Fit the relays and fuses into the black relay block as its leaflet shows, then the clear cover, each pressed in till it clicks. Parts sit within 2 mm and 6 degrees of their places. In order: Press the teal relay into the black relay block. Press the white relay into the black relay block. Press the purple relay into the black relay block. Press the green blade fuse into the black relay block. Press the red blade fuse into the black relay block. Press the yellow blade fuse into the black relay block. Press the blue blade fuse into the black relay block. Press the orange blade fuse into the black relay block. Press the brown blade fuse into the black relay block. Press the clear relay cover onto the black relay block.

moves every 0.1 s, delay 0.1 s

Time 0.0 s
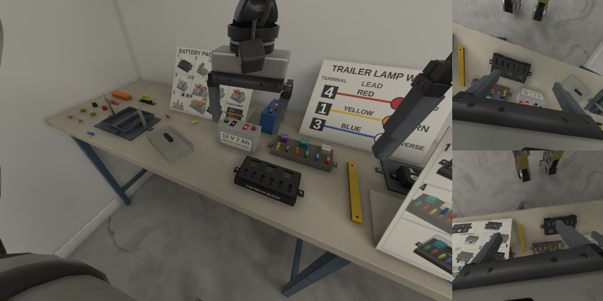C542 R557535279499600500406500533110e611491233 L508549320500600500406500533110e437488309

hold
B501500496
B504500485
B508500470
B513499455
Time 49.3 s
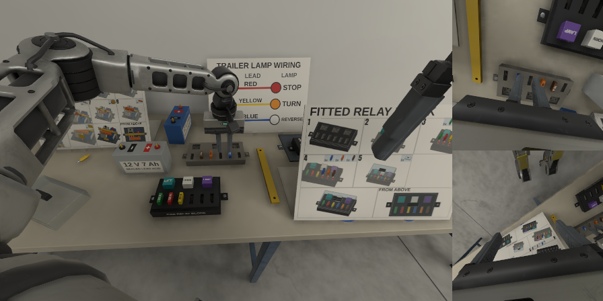C542 R557535279500600500406500533110e611491234 L499595354500600499400500495019e438525323

L505517508
L501512502
hold
hold
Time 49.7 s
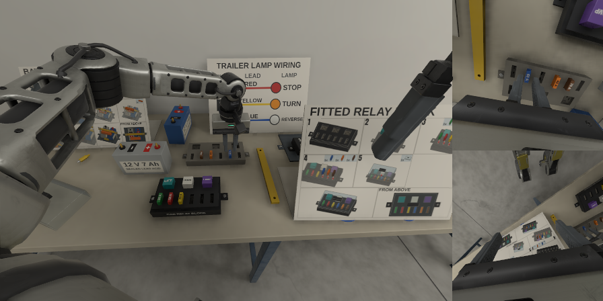C542 R557535279499600500406500533110e611492234 L502600358500600499400500495019e441527324

hold
L499506500
L499512500
L499514500
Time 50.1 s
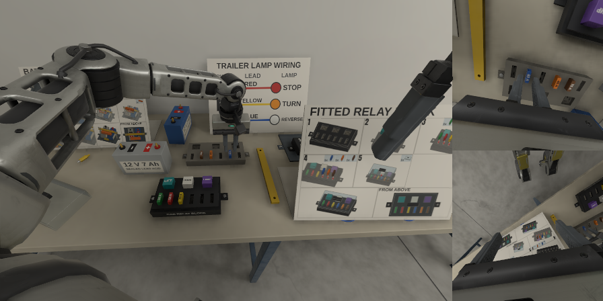C542 R557535279499600500406500533110e611492234 L502602358501600500400500495019e441529324

L500511500
L500507500
L500504500
hold
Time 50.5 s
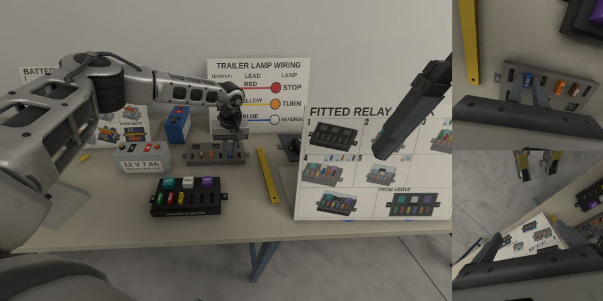C542 R557535279499600500406500533110e611492234 L501606358500600499400500495019e441530324

hold
L500500500500500501481
hold
hold
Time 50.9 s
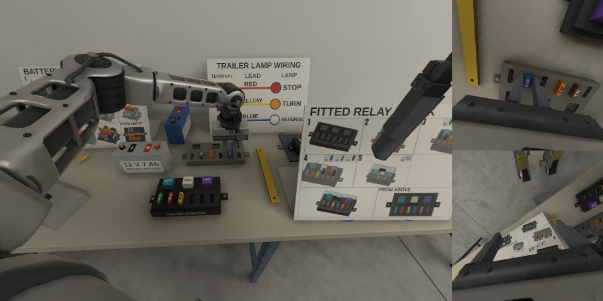C542 R557535279499600500406500533110e611492234 L502606357500600499400500495008e442530324

hold
L500498500
L500490500
L500480500
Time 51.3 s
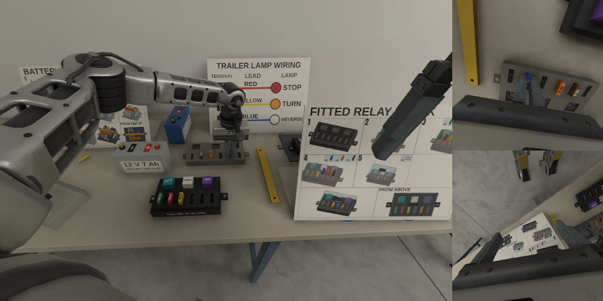C542 R557535279499600500406500533110e611492233 L502605357500600500400500495007e441530324

L498470497
L495466491
L487472478
L480483466e468484492
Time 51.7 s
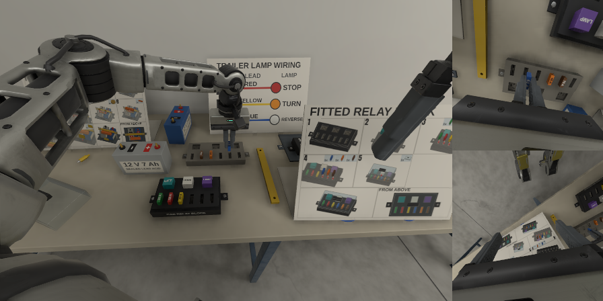C542 R557535279499600500406500533110e611492234 L499592353500600500400500495007e435523323

L475493459
L474498456
L473501455
L472500455
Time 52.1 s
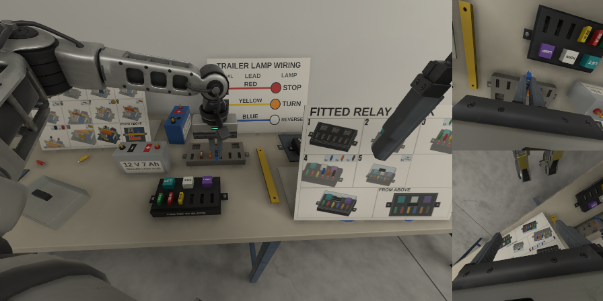C542 R557535279499600500406500533110e611492234 L488590335500600500400500495007e420520318

L472500454e467498484
L474501456e470498484
L477506461
L481511469
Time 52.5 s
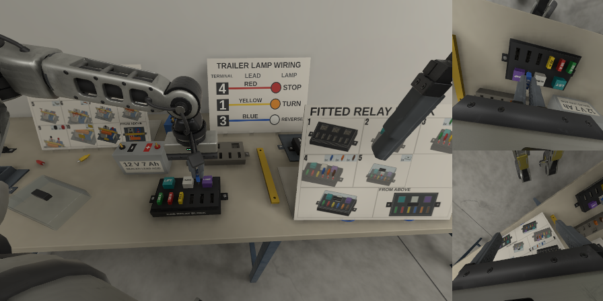C542 R557535279499600500406500533110e611492234 L478591316500600500400500495007e407520311

L489517481
L496519493
L500513499
L500505500
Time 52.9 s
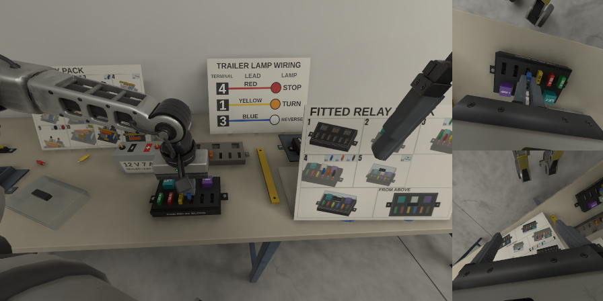C542 R557535279499600500406500533110e611492233 L475597311500600499400500495007e405523310

hold
hold
L500504500
L500508500
L501509500
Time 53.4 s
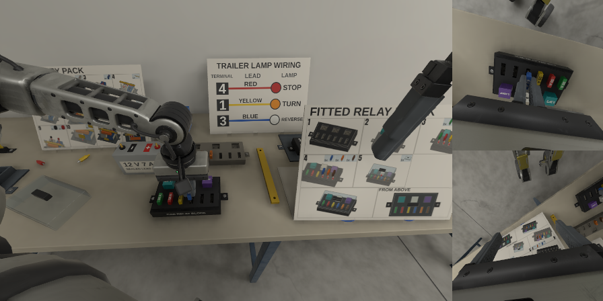C542 R557535279499600500406500533110e611492234 L475599311500600499400500495007e405524310

L501507500
L500506500
L499507499
L500514499
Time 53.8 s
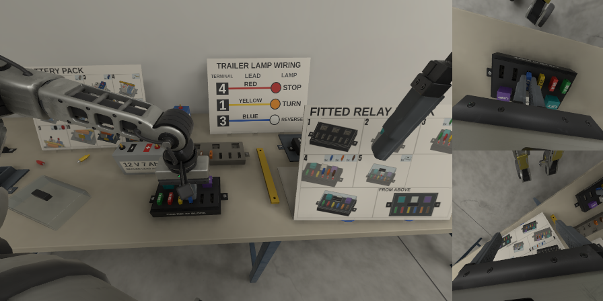C542 R557535279499600500406500533110e611492234 L475602311500600500400500495007e406525311

L500520500
L499517500500500500500
L499513500
L499506500
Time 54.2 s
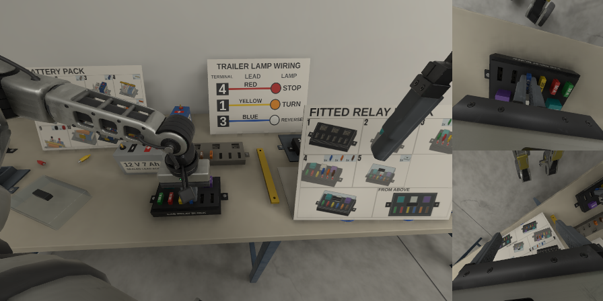C542 R557535280499600500406500533110e611492234 L475604312500600500400500495007e407527312

L499499500
L499497500
hold
hold
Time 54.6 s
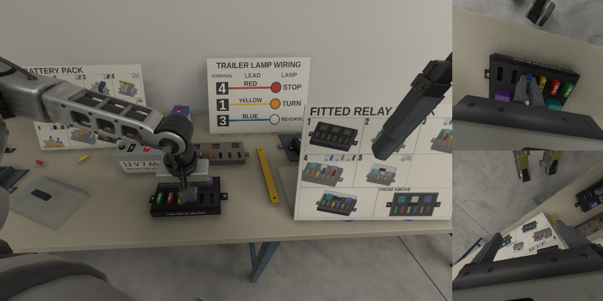C542 R557534279499600500406500533110e611491233 L475604311500600500400500495007e406526311

hold
L500497500500500501512
hold
hold
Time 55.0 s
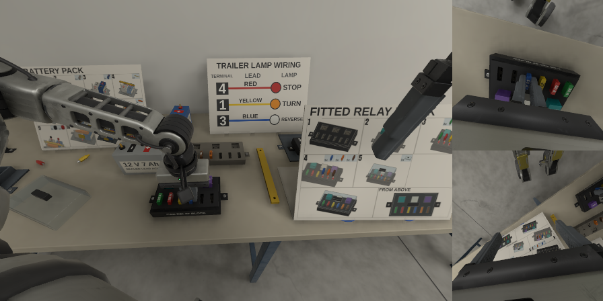C542 R557534279499600500406500533110e611491234 L475603311499600500400499495019e406526311

hold
L500499500
L500491500e500493499
L500483501e496490497
L502480509e499490498
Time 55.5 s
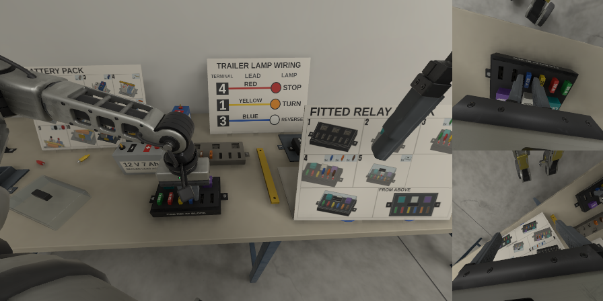C542 R557535279499600500406500533110e611492234 L475600311499600500400499495019e406524311

L505482520
L508488534
L510496544
L511500549
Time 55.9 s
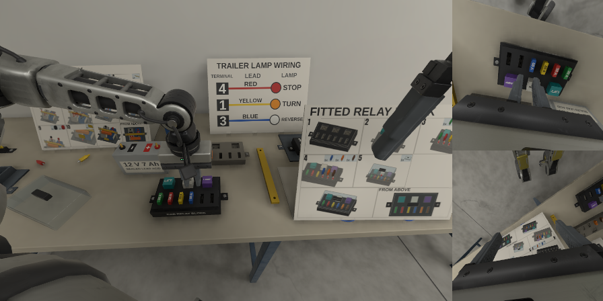C542 R557535279499600500406500533110e611492234 L477594322499600500400499495019e409522313

L512500550
L512500549e522499511
L511501548501500499500e524499511
L510503544
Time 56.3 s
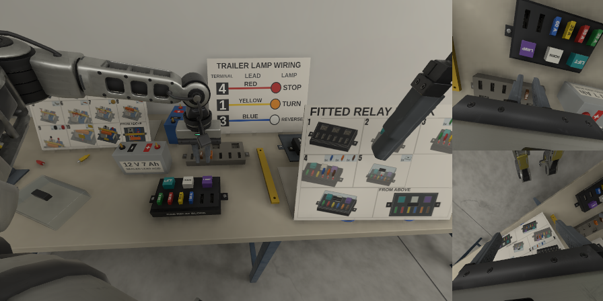C542 R557534279499600500406500533110e611491234 L482594346499600499400499495019e419522317

L509507537
L505514523
L502517510
L500512502
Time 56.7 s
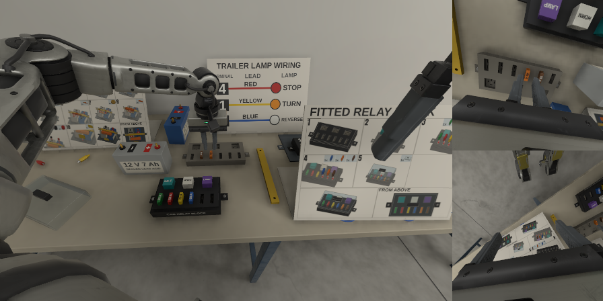C542 R557535279499600500406500533110e611492234 L485598356500600500400500495019e425525320

hold
hold
hold
L499506501
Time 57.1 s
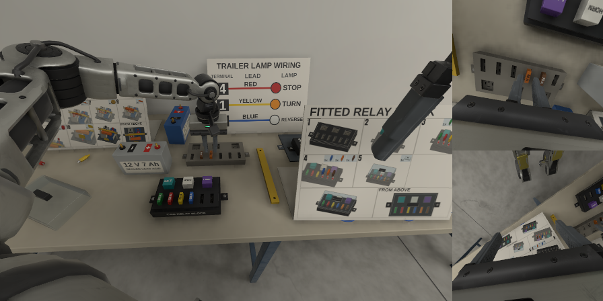C542 R557535279499600500406500533110e611492234 L485601357500600500400500495019e425526321

L499511501
L500513500
L501511500
L500508500
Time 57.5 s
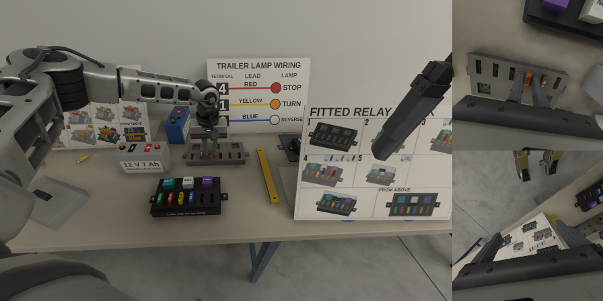C542 R557535279499600500406500533110e611492234 L485605357500600500400500495019e426528321

hold
L500502500
L500501500500500500481
hold
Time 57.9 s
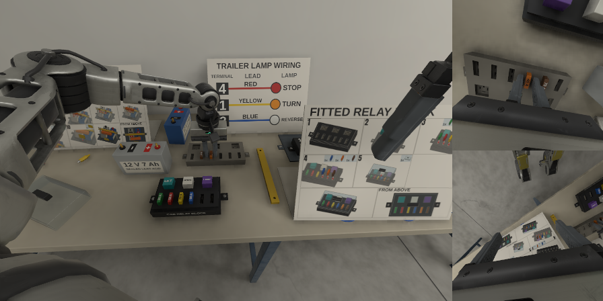C542 R557535279499600500406500533110e611492234 L485606357500600500400500495008e426529321

hold
hold
L500498500
L500489500
L500479499
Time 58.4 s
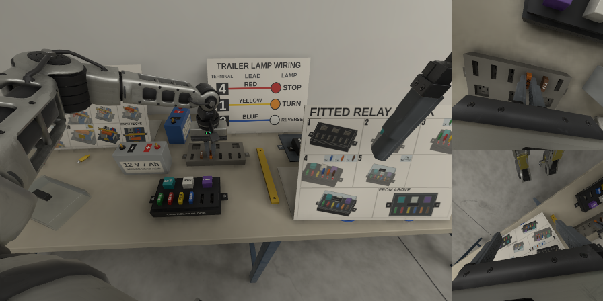C542 R557535279499600500406500533110e611492234 L485605357500600500400500495007e426528321

L500469495
L499465488
L498472472e484484492
L497484458e482487491
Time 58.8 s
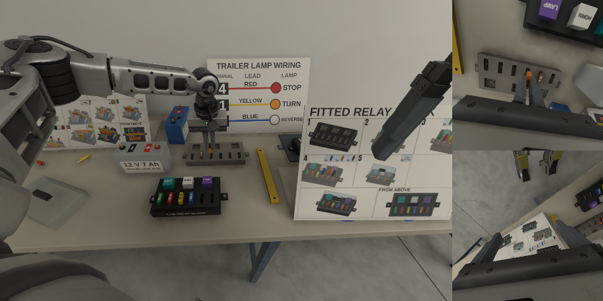C542 R557535279499600500406500533110e611492234 L484593353500600501400500495007e421522318

L496494449e482493491
L496499447e482495491
L495501446
L496501447
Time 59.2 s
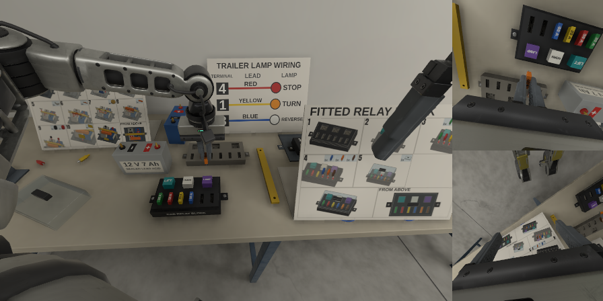C542 R557534279499600500406500533110e611491234 L483590331500600501400500495007e414519315

L497505452
L497510461
L498517477
L499520491
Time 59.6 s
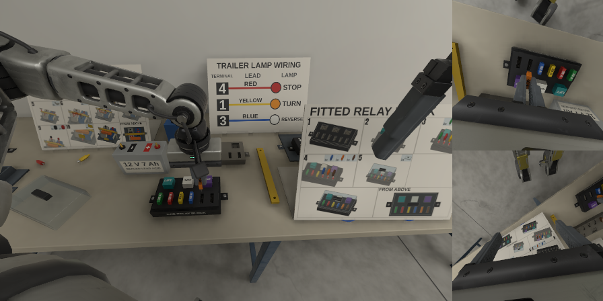C542 R557534279499600500406500533110e611491234 L482593313500600501400500495007e412521314

L500514498
hold
hold
hold
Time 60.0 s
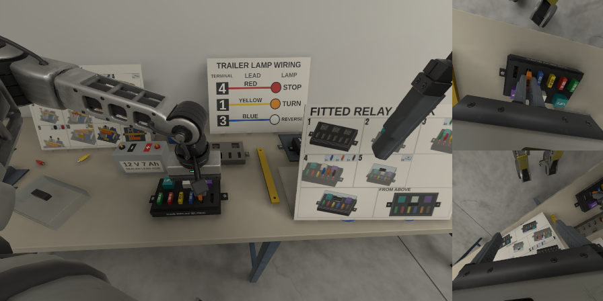C542 R557534279499600500406500533110e611491234 L482597312500600500400500495007e412522315

L500504501
L500508501e501500501
L500509500
L500507500
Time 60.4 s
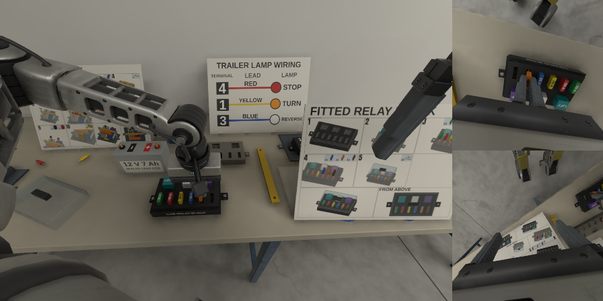C542 R557534279499600500406500533110e611491233 L482600312500600500400500495007e413522315

L500506500
L500507500
L500514500
L500520500
